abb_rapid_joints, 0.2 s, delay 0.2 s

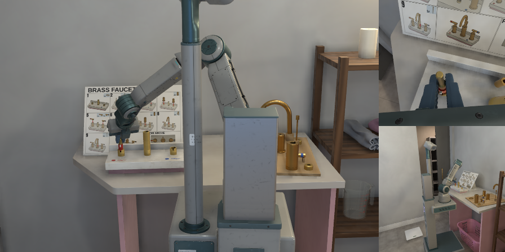R joints -16 40 58 111 85 -51 103, 425 471 116, 59 30 -75, 45 -89 0, 11. Torso joints 497. Base. Camera -1300 52 706, 95 8 -29, 8 -100 -2
MoveAbsJ [-16.4,39.7,58.5,111.0,84.7,-50.8,103.3], vmax, fine, tool0;
g_MoveTo 11.1;
Set_torso [496.5];
Set_base [0.0,0.0,0.0];

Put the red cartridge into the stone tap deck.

MoveAbsJ [-17.0,40.6,57.5,111.5,82.9,-50.7,105.1], vmax, fine, tool0;
g_MoveTo 0.1;
